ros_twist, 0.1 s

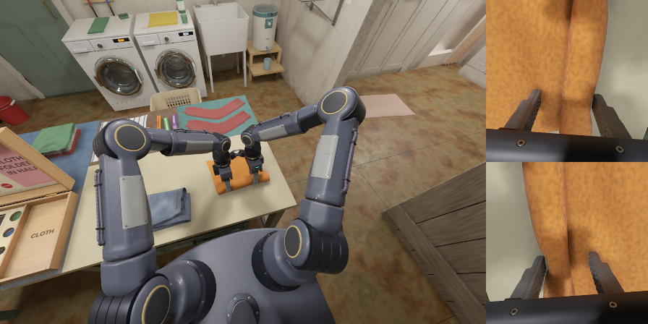R 417 -181 845, -26 1 -97, 97 0 -26, 53. L 416 -54 845, -25 0 -97, -97 0 25, 63. Base. Head -16 56. Camera 42 -21 1557, 54 -16 -83, -28 -96 0

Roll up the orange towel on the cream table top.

right_twist: {linear: {x: 0.000, y: 0.000, z: 0.000}, angular: {x: 0.00, y: 0.00, z: 0.00}}
right_gripper: {position: 0.063}
left_twist: {linear: {x: 0.000, y: 0.000, z: 0.000}, angular: {x: 0.00, y: 0.00, z: 0.00}}
left_gripper: {position: 0.065}
cmd_vel: {linear: {x: 0.000, y: 0.000}, angular: {z: 0.00}}
head: {pan: 0.00, tilt: 0.00}
